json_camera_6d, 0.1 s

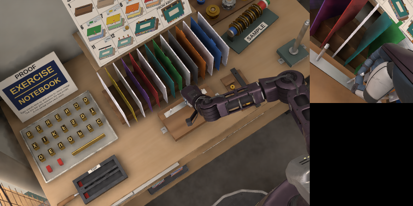R 119 -13 1459, -3 21 98, -53 -83 17, 0, tips 16 29 90, 16 42 92, 5 38 53, -9 36 47, -18 35 43. Base. Camera 1413, -9 -38 -92
{"arm": {"position": [0.119, -0.013, 1.459], "rotation": [-0.847, 0.513, -0.139, -0.531, -0.831, 0.166], "gripper": 0.000, "thumb": [0.016, 0.029, 0.090], "index": [0.016, 0.042, 0.092], "middle": [0.005, 0.038, 0.053], "ring": [-0.009, 0.036, 0.047], "little": [-0.018, 0.035, 0.043]}, "base": [0.000, 0.000, 0.000]}

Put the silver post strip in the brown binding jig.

{"arm": {"position": [0.119, -0.011, 1.459], "rotation": [-0.847, 0.511, -0.142, -0.530, -0.827, 0.186], "gripper": 0.000, "thumb": [0.016, 0.035, 0.087], "index": [0.017, 0.038, 0.088], "middle": [0.005, 0.038, 0.053], "ring": [-0.009, 0.035, 0.048], "little": [-0.018, 0.035, 0.043]}, "base": [0.000, 0.000, 0.000]}
